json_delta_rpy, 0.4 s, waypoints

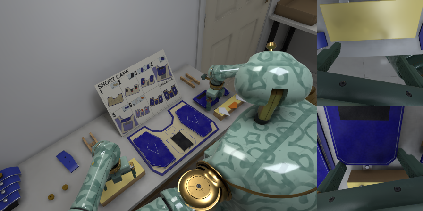R 450 -285 834, -1 0 -100, 23 -97 0, 100. L 371 358 915, -1 0 -100, -27 -96 0, 110. Base. Camera -51 420 1746, 56 -38 -74, -63 -78 -8

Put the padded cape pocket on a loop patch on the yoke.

{"right": {"position": {"x": -0.9, "y": 2.9, "z": 10.5}, "rotation": {"roll": 0.0, "pitch": -0.1, "yaw": 0.0}, "grip": 0.82}, "left": {"position": {"x": -0.1, "y": 0.1, "z": 0.0}}, "base": {"forward": 0.0, "left": 0.1, "turn_left": 0.0}}
